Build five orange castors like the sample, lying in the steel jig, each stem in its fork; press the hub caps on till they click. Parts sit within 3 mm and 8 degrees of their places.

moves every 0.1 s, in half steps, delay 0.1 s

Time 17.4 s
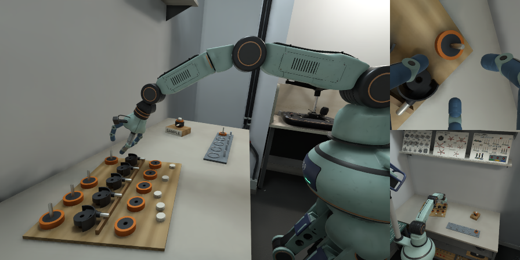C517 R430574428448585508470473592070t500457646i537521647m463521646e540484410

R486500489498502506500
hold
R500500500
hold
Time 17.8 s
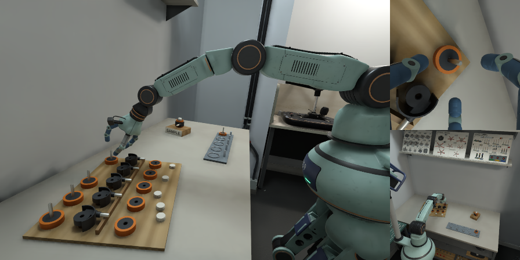C517 R428574426446584508472473592070t500457646i537521647m463521646e540485409

R498502499
R494506501501500503500
R486512503501500506500
R471522505502500508500
R461532506502500511500
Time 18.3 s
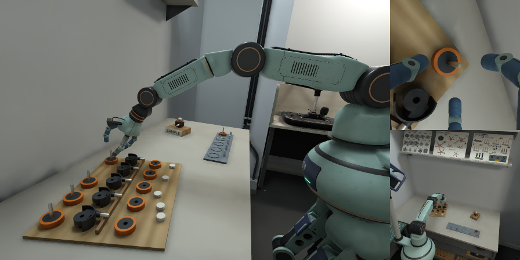C517 R426575426444582509473472592070t500457646i537521647m463521646e539491409

R466538504503500514500
R479536503502500511500
R489530502502498508500
R497524501
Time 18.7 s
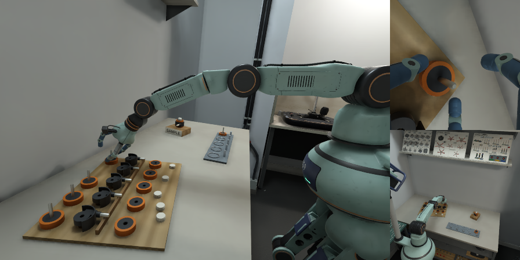C517 R420583427438578510475468591070t500457646i537521647m463521646e540506409

R500512500501500503500
hold
hold
Rt500505501i495497500m505497501
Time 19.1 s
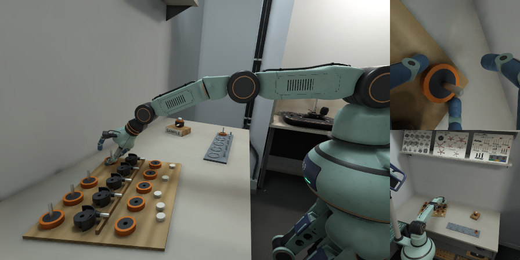C517 R419585427436577510475468591070t500457646i537521647m463521646e540507409

Rt500511501i490494500m510494501
Rt500505500i496498500m503498500
Rt500505499i493497499m506497499
Rt500507498i491495497m509494497
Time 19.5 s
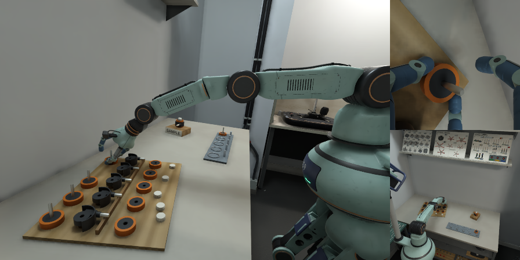C517 R419585427436577510475468591057t500464647i531517647m468519647e540507409

Rt500509497i489494496m512492496
R500498500
R500488500t500510498i494497499m510490497
R504472505i497498500m509489497
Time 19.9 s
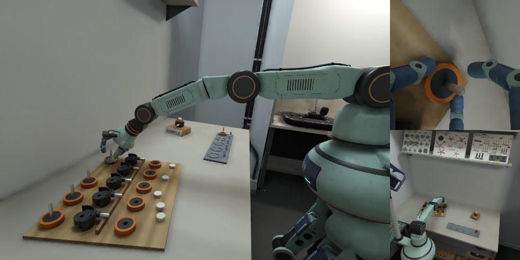C517 R419585427437577510475468591045t500466646i520512643m472520646e539505409

R521456519
R543448533499500497500m508488497
R564456548503494488500
R577472562504488479500
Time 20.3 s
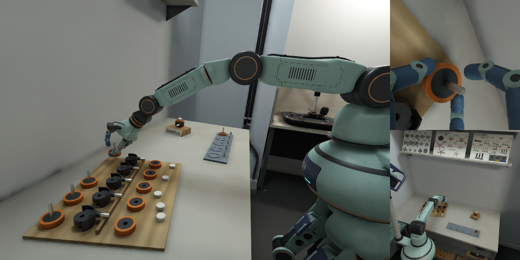C517 R424577431437577510475468591043t500466647i518510643m473520646e540489411

R582486565505486474500
R582492568504484476500
R582496568501484477500m508487496
R584498566500484478500
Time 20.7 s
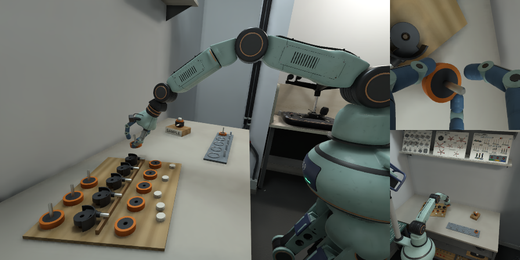C517 R442573445448585507461469587043t500466647i518510643m472519647e545473420

R584500566498484482500
R582500568496486483500
R584500569495486485500
R582500568494484487500
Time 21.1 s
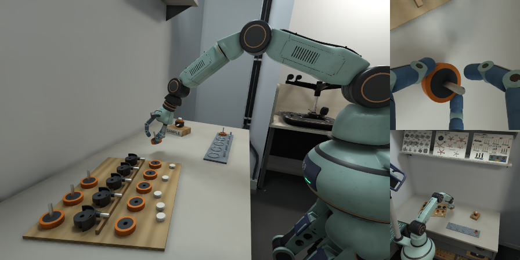C517 R463573461461592500446477581043t500466647i518510643m472519647e553465432

R584502566492486490500m507487496
R584500566490486493500
R585500567491486496500
R582500568491488499500
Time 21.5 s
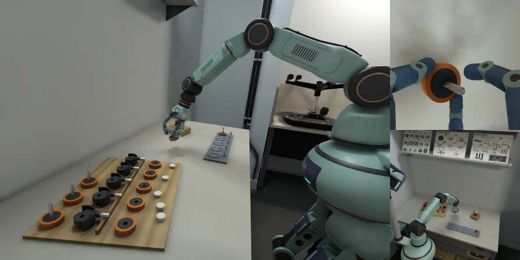C517 R482573476467594490436485575044t500466647i518510643m471518647e560461443

R584500566490488501500
R584500566491488503500
R584500566490490508500
R585500567491492511500
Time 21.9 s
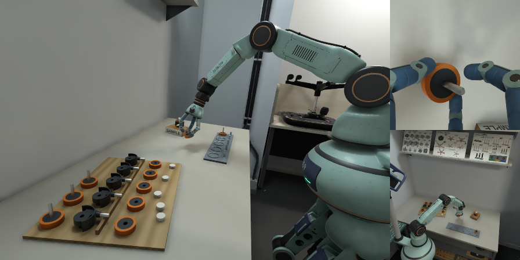C517 R500573490466592481430488570044t500466647i518510643m471518647e570461455

R585502567492492512500
R585502567496492514500
R586502565496492517500
R585500564497492519500
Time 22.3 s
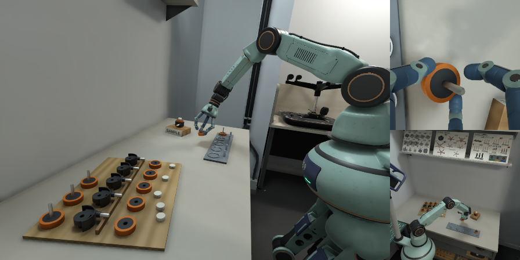C517 R519573505458587474427484567044t500466647i518510643m471518647e582463466

R585502567499494523500
R585506564504496524500
R580510561504498519500
R571514553503498514500
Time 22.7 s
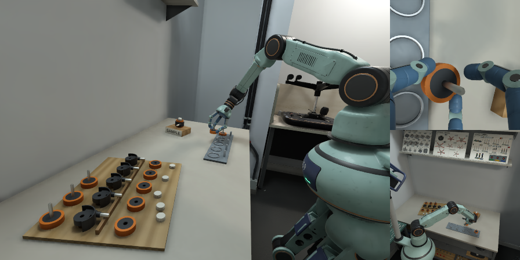C517 R537573519445579473428471563044t500466647i518510643m471518647e596468476

R547516535
R526518519
R509512508
hold
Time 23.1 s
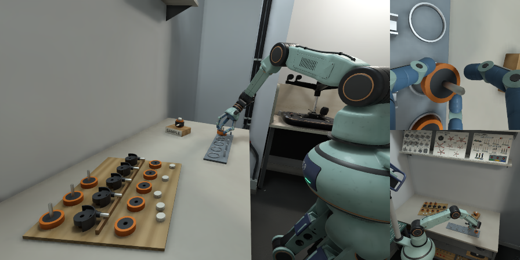C517 R546577526442577473429468562044t500466647i518510643m470518647e600472479

hold
hold
R500510500
R502524501497500501500
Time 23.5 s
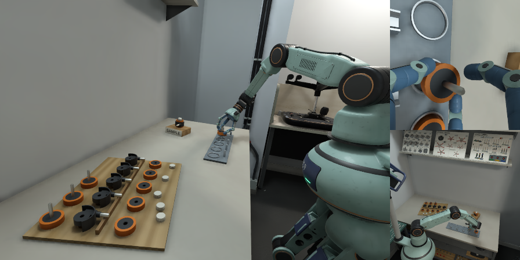C517 R546577526442577473429468562044t500466647i518510643m471518647e600472479

R502532501
R502532501
R500526500
R500518500
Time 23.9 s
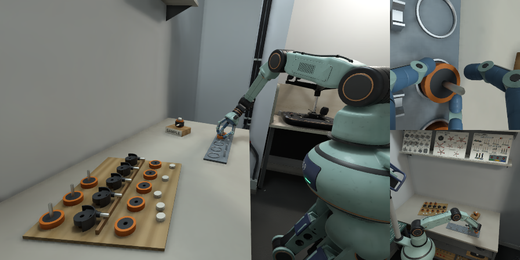C517 R546584526442576472429468563044t500466647i518510643m471518647e600479481

R500512500
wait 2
Rt500507498m507492498
R500498500t500502499m502497499
Rt500499500i501501500m499500500
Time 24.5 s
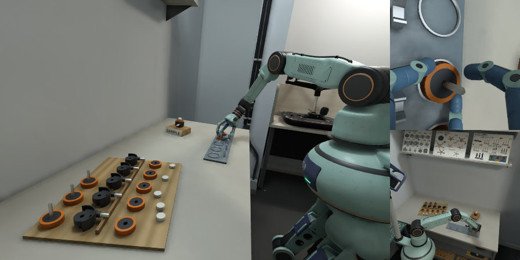C517 R547586526442576472429468563044t500465647i518510643m471518647e600480481

R500498500t500497500i503502500m497501500
R500494500t500495500i505503500m496502500
R500486500t500489500i516509503m490505500
R500474500t500493500i516509503m493503500
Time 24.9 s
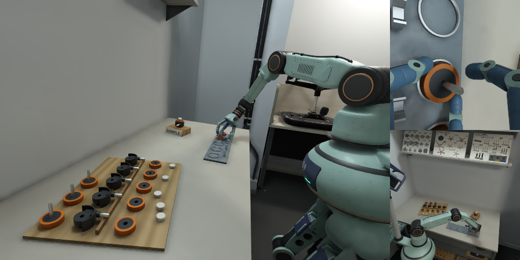C517 R546584526442576472429468563053t500461647i521512643m467520647e600478481

R500468500t500497500i513508503m496501500
R500478500i507504501
Ri504502500
hold
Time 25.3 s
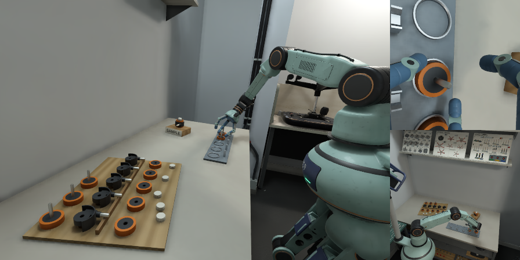C517 R547579526442576472429468563072t500455647i536521647m462522647e600475480

hold
R498486499t500497500i504502500m497502500
R494472494i503502500
R474470471
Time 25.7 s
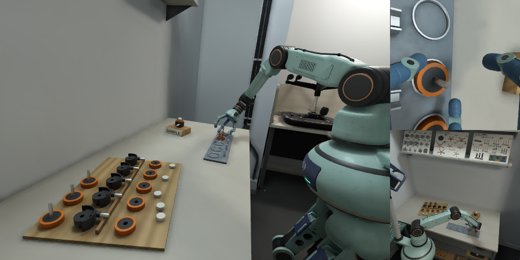C517 R546577526442576472429468563075t500454647i539523646m461523647e600474480

R451476442499500497500
R436482425502498494500
R430490421503498495500
R427494417503498495500
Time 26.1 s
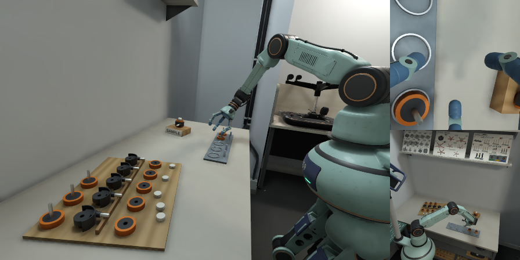C517 R533573511444578473428469562079t500453647i541524646m459524647e591462471

R427496417503498492500
R427496417503500492500
R427496417504500493500
R429496418503498495500
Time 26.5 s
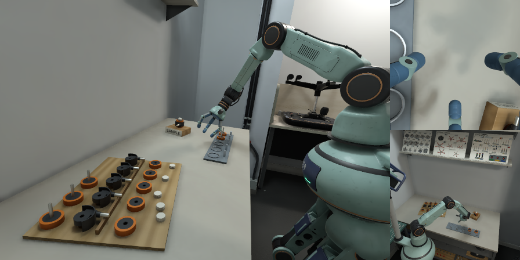C517 R517572493448582475426472561079t500453647i541524646m459524647e580455460

R427496417502498494500
R429496418503498492500
R428498416504498493500
R427496417503498495500
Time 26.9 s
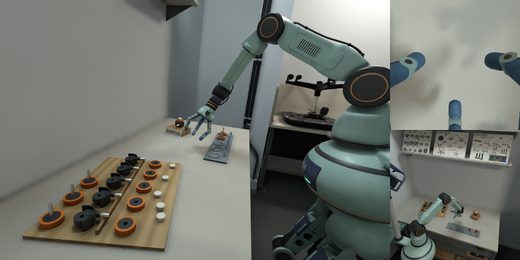C517 R501571474453585476424474559079t500453647i541524646m459524647e570452449

R426496419503500495500
R426496419504500493500
R427496417504498493500
R427496417503498495500
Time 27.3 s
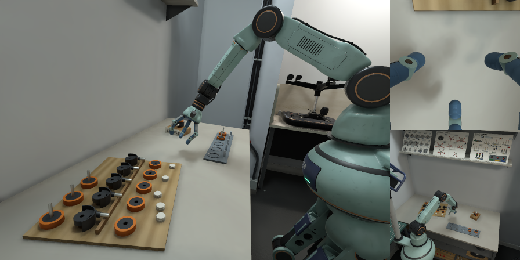C517 R485571456458588479422476558079t500453647i541524646m459524647e561452437

R429498418503498495500
R427498417503500495500
R427496417503500495500
R427496417503498492500
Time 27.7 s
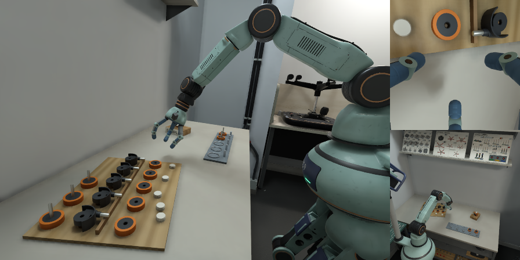C517 R469570437462590481420478557079t500453647i541524646m459524647e553456425

R426496419503498492500
R427498417503500495500
R427498417503500495500
R431498422503498495500
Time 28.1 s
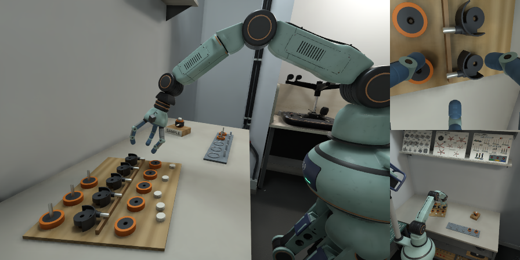C517 R455569422466593482419481556079t500453647i541524646m459524647e548463417

R439498429502498497500
R456498450501500498500
R474500471501500498500
R488500485
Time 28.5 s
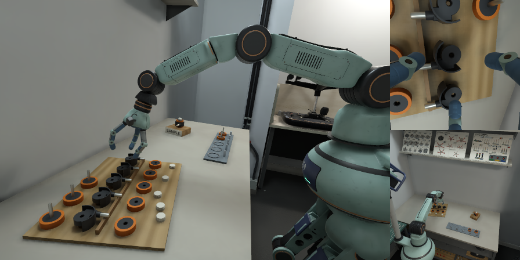C517 R443569408470594484418483554079t500453647i541524646m459524647e541477407

hold
hold
hold
R494508498
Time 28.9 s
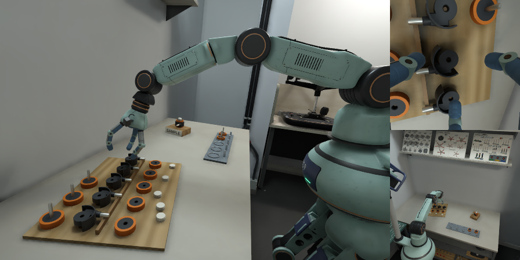C517 R442569407470594484418483554079t500453647i541524646m459524647e541478407

R491516496
R484532492
R479542489
R482544491500498500500
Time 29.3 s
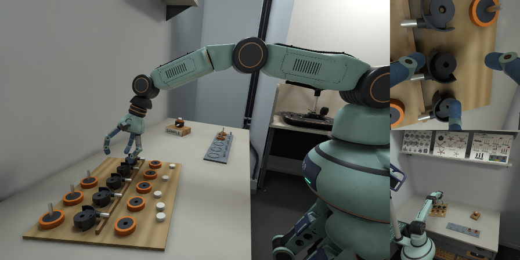C517 R439575406470594484418483554079t500453647i541524646m459524647e539488406

R490538493
R497530498
R497522501
R499512502
